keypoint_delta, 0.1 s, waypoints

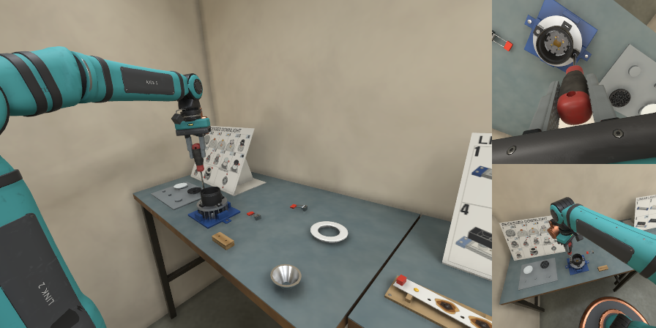R -190 176 795, 0 100 -2, -100 0 8, 31. Camera 399, -3 28 96, 99 11 0

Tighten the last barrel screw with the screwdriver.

R498502501463501470531500538
